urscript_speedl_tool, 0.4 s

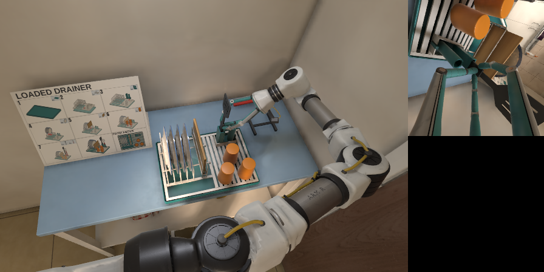R 113 757 535, -75 64 -18, -62 -77 -15, 10, tips 0 -1 193, 15 4 198, -15 4 198. Base. Camera 899, 4 84 54, 100 -5 0

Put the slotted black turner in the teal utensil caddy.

speedl(in_tool([0.001, -0.003, -0.001, 0.00, 0.00, 0.00]), a=5)
rq_move(240)
set_thumb([0.000, -0.006, 0.001])
set_index([0.070, 0.013, 0.025])
set_middle([-0.070, 0.013, 0.025])
set_base([0.000, 0.000, 0.000])
